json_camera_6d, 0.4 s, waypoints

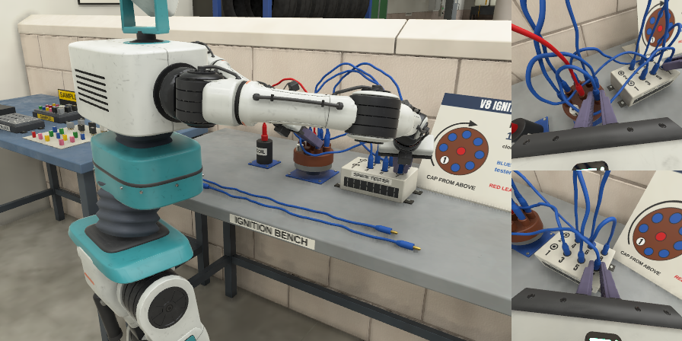R 404 -8 1260, 20 38 90, 96 8 -25, 15. L 184 -86 1382, 65 41 64, 57 28 -77, 15. Base. Camera 521, -1 -94 -34
{"right": {"position": [0.404, -0.008, 1.260], "rotation": [0.167, -0.920, 0.354, 0.964, 0.078, -0.252], "gripper": 0.015}, "left": {"position": [0.184, -0.086, 1.382], "rotation": [0.498, -0.866, 0.049, 0.570, 0.284, -0.771], "gripper": 0.015}, "base": [0.000, 0.000, 0.000]}

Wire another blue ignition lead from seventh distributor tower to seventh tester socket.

{"right": {"position": [0.405, 0.012, 1.267], "rotation": [0.177, -0.910, 0.374, 0.964, 0.084, -0.250], "gripper": 0.000}, "left": {"position": [0.185, -0.069, 1.389], "rotation": [0.517, -0.853, 0.064, 0.569, 0.287, -0.770], "gripper": 0.000}, "base": [0.000, 0.000, 0.000]}
